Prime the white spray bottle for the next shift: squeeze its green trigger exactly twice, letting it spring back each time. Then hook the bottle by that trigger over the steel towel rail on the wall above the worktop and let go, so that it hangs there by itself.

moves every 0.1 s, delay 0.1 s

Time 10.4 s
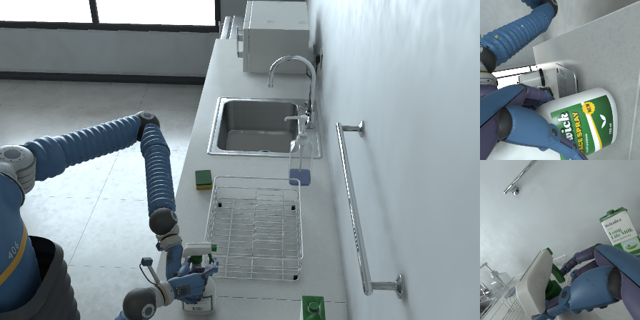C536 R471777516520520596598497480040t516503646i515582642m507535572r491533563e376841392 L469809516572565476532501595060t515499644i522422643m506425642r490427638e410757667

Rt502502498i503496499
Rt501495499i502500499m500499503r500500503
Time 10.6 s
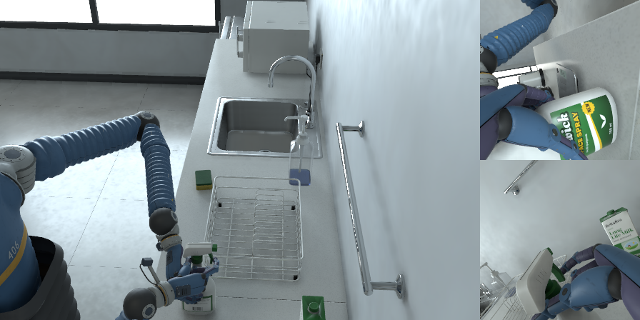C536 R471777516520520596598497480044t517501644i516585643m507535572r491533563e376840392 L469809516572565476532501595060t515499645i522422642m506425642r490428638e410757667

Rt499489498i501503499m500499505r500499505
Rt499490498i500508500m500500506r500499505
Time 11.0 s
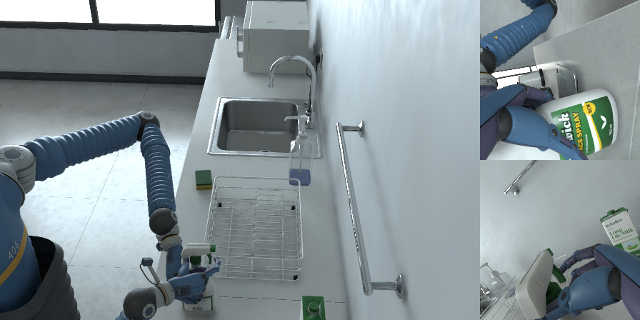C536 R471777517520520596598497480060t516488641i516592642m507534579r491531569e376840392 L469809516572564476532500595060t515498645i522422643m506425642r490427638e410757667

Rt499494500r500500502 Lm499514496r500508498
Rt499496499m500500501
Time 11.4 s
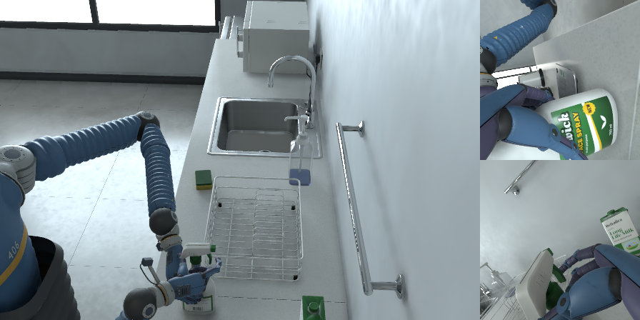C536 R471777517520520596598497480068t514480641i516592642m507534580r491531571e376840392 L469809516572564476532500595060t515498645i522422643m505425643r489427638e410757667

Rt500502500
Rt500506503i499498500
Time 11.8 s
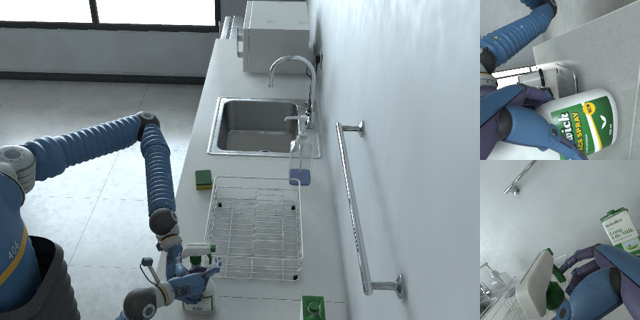C536 R471777517520520596598497480060t515487642i515590642m507534580r491531571e376840392 L469809516572564476532500595060t515498645i522422643m505425643r489427638e410757667

Rt500506499i500495500 Lt500467501i499525493r500507498
Ri500495500
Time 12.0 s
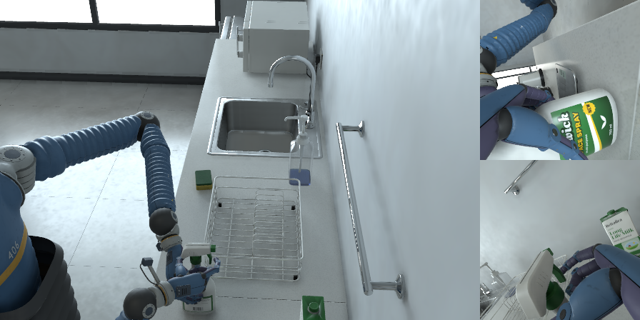C536 R471777517520520596598497480055t514490644i515586642m507534580r491531571e376840392 L469809516572564476532500595060t515499645i523422643m505425643r489427638e410757667

Ri500495500
Rt500505499i500495500 Lt500467502
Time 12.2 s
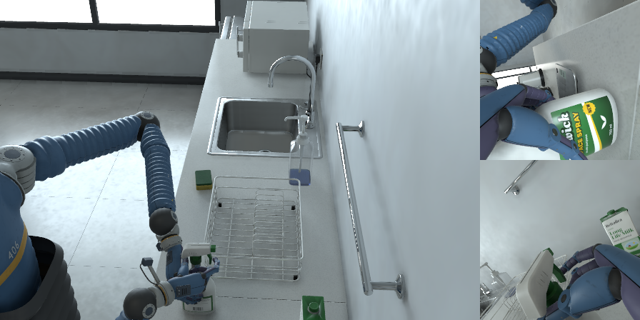C536 R471777517520520596598497480052t515492642i515583642m507534580r491531571e376840392 L469809516572564476532500595061t515500644i523422643m505425643r489427638e410757667

Rt500504500i500495500
Rt501507502i501492499r500500499
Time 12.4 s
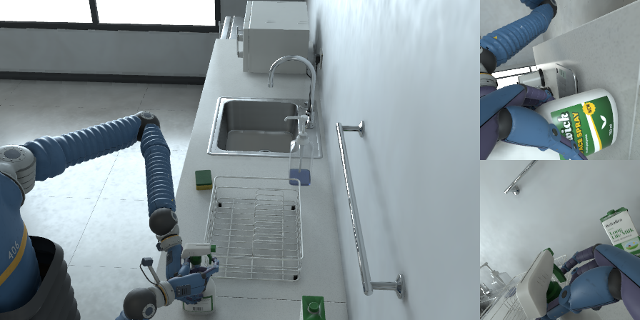C536 R471777517520520596598497480050t515493641i515582642m507534580r491531571e376840392 L469809516572564476532500595061t515500644i523422643m505425643r489427638e410757667

Rt501523505i502476495m500500497r500501497
Rt501540505i503461488m500500496r500500496
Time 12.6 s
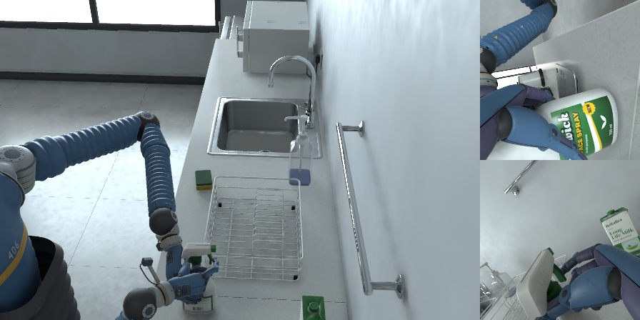C536 R471777517520520596598497480045t515496643i515579642m507534579r491532569e376840392 L469809516572564476532500595061t515500644i523422643m505425643r489427638e410757667

Rt501543504i504460486m500500496r500500496
Rt500541500i504465486m500500496r500501496
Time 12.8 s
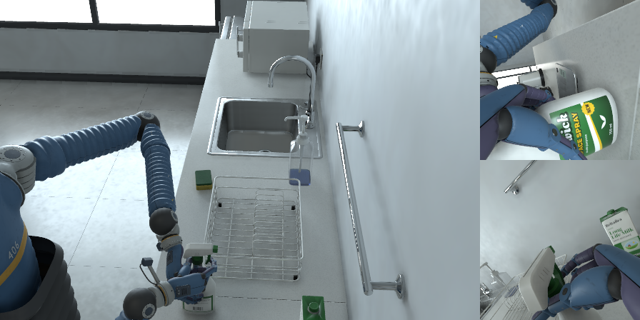C536 R471777517520520596598498480031t517507646i515572641m507534576r491532566e376841392 L469809516572565476532500595061t514500644i523423643m505425643r489427638e410757667

Rt499536499i504464486m500500496r500501496
Ri504463485m500500496r500501497
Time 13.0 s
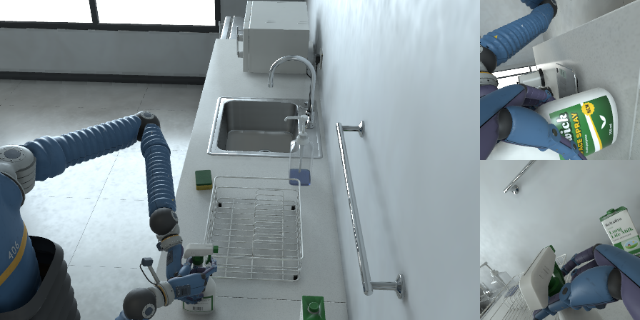C536 R471777517520520596598498480029t517510646i515573641m507534574r491533564e376840392 L469809516572565476532500595061t514500644i523422643m505425643r489427638e410757667

Rt498533499m500500496r500501497
Rm500500496r500501497
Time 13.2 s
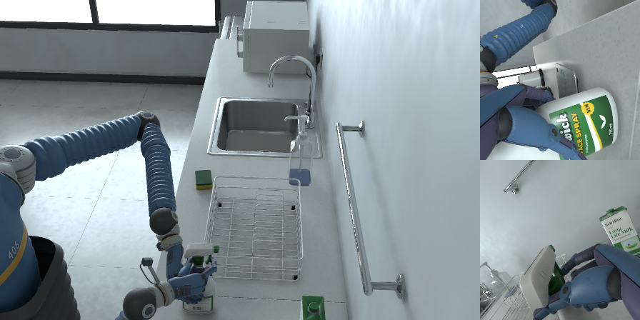C536 R471777517520521596598498480030t517509646i517573642m507534571r491533562e376841392 L469809516572565476531500595061t514500644i523423643m505425643r489427638e410757667

Rt498525500i501470490m500500498
Rt499508501i499489498m500500501r500500501
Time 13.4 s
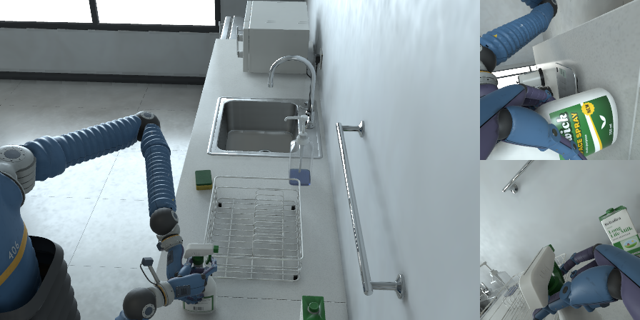C536 R471777517520521596598499480030t517509646i517573642m507534569r491534560e376841392 L469809516572565476531500595061t514500644i523423643m505425643r489427638e410757667

R501497499t500500501i500501500m500500502r500499502
R501497498t500499502m500500502
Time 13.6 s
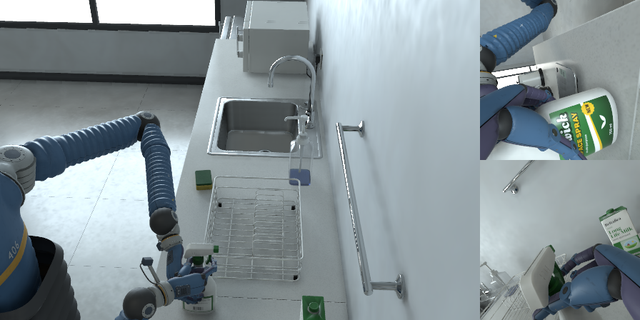C536 R471777517520520596598498480035t517505646i515576642m507534571r491533561e376840392 L469809516572565476531500595061t514500644i523422643m505425643r489427638e410757667

R501497498t500502499
Rt501505498i501495499
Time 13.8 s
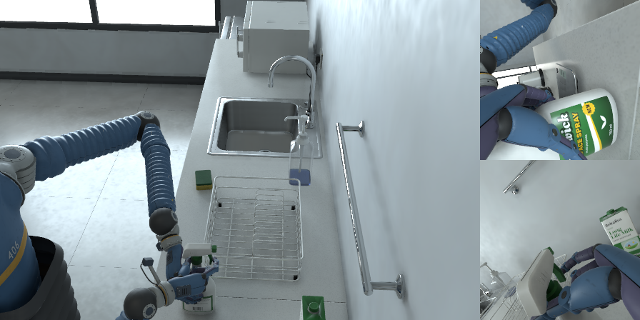C536 R471777516520520596598497480042t516501646i516581643m507534572r491533562e376840392 L469809516572565476532500595061t514500644i523423643m505425643r489427638e410757667

R500498499t501502499i501496499
R500498499t501496500i501501499m500500503r500500503
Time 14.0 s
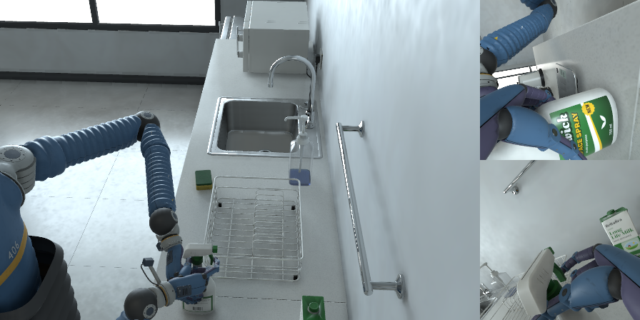C536 R471777516520520596598497480046t517498643i516583643m507534572r491533562e376840392 L469809516572565476532500595061t514500644i523422643m505425643r489427638e410757667

R500497497t499490499i500505499m500500505r500499505
R498495487t499488498i499511500m500500506r500499506
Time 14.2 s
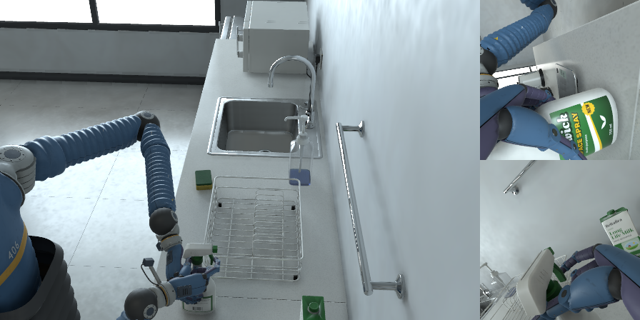C536 R472777516520520596598497480051t516493643i517584642m507534575r491532565e376840392 L469809516572565476532500595061t514500644i523422643m505425643r489427638e410757667

R495493475t499488496m500500505r500499505
R491492466t499492498i499504500
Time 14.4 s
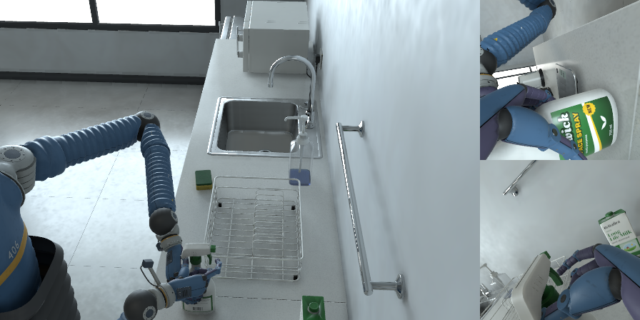C536 R471775511520520596598497480064t515485641i516593642m507534579r491531569e375838387 L469809516572565475532500595061t515500644i523422643m505425643r489427638e410757667

R487491463r500500502 L499496498t502467502m500513496r501507498
R481490460t500500501m500500501 L501485499
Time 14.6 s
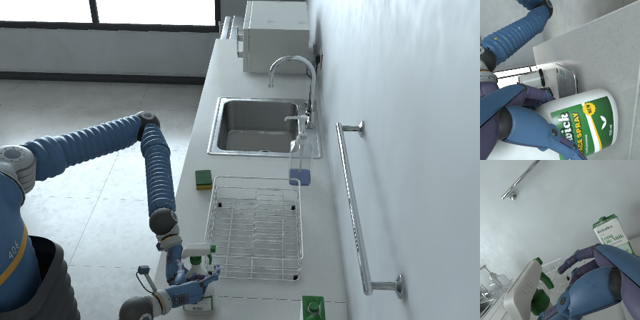C536 R469774504520520596598497480067t515482642i515593642m507534580r491531570e371835379 L469809516572565476532500595061t515500644i523422643m506425643r489427638e410757667

R474488459 L503471499e505479500
R468488461t500502499 L505455499e506469500
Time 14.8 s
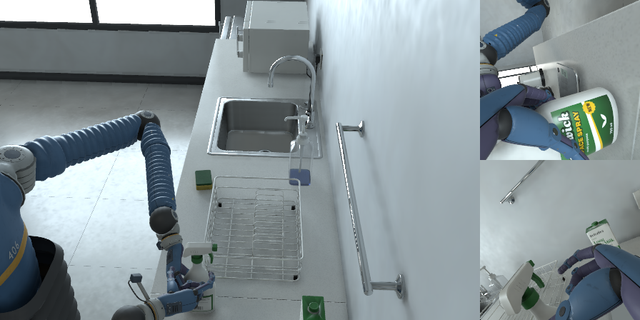C536 R464772495520520596598497480066t515482641i515593642m507534580r491531570e366832370 L470805516572565476532500595061t517500644i524422643m506425643r490427638e411753667

R465489466t500503500 L507446499e506467498
R466490473t500503500 L511442499e506465497
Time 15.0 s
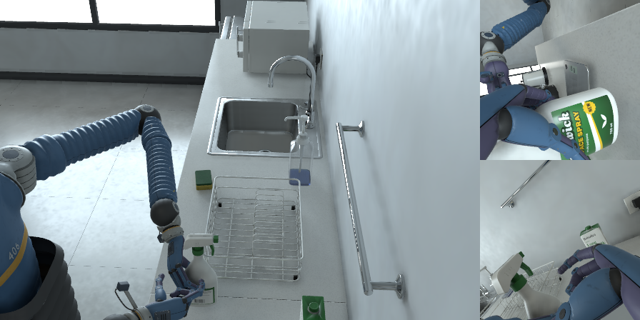C536 R457770488520520596598497480064t515484641i515593642m507534580r491532570e359828362 L472794516572565476532500595061t517500644i524422643m506425643r490427638e412746667

R471493480t500502500 L515445499e506464497
R478495487t500502500 L518447499499501500500e506467494
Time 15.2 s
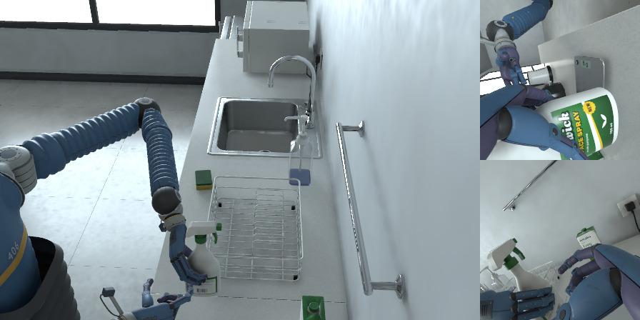C536 R451768483520520596598497480063t515486641i515593642m507534580r491532570e352826356 L475783515572565476532500595061t517500644i524422643m506425643r490427638e413739667

R485496492t500502502e489495492 L521448499t498467502i497525494e506470494
R491497496t500502502e493498496 L523449499e507473493
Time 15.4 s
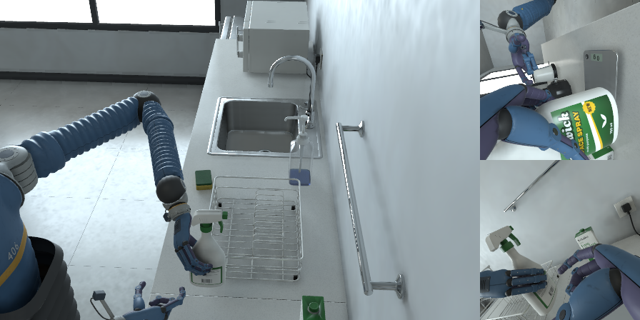C536 R447768481520520596598497480062t515487642i515593642m507534580r491532570e349824354 L479773515572564475533501594061t517500644i523422643m506425643r490427638e414732666

Rt500505500e497500499 L524450499e507476491
L526450499500500499500e508478490
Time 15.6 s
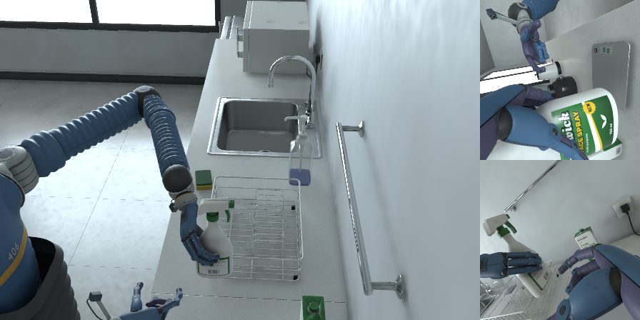C536 R447768481520520596598497480059t516490643i515593642m507534580r491532570e348824353 L485763515572565475533501594061t516499644i523422643m506425643r490427638e415727664

L528452498e509482490
L530454498e511484487
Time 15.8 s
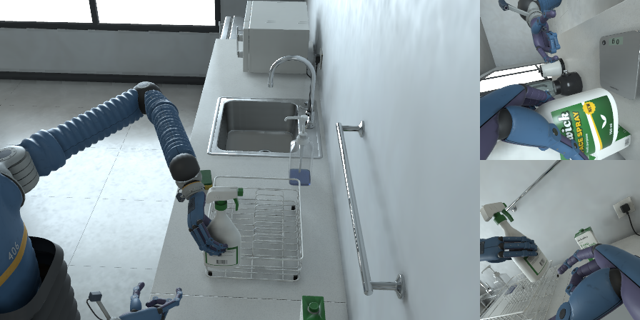C536 R447768481520520596598497480059t515490644i515593642m507534580r491532570e348824353 L491753514572564475533500594061t516499644i522422643m506425643r490427638e417723662

L532456499499501500500e511486486
R499498500t500501498 L534457499e513489484
